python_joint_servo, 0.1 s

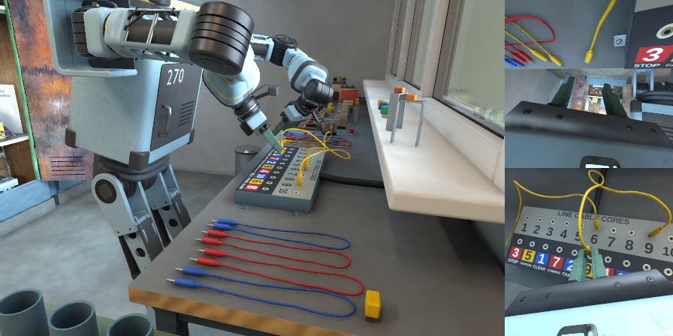R joints 103 23 -115 131 32 -76 101, 383 -25 99, 58 24 -78, 38 -92 0, 11. L joints 100 39 -112 98 108 -104 31, 334 277 78, -62 31 -72, -45 -89 1, 52. Torso joints 495. Base. Camera 559 -946 347, -25 92 -32, 96 26 2
right.servo_j([1.797, 0.393, -2.000, 2.295, 0.566, -1.322, 1.764])
right.gripper.move(0.011)
left.servo_j([1.746, 0.685, -1.955, 1.706, 1.878, -1.820, 0.547])
left.gripper.move(0.052)
torso.move(0.495)
base.move(0.000, 0.000, 0.000)

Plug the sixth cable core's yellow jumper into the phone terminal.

right.servo_j([1.763, 0.387, -2.022, 2.280, 0.508, -1.325, 1.779])
right.gripper.move(0.000)
left.servo_j([1.698, 0.655, -1.995, 1.626, 1.874, -1.837, 0.501])
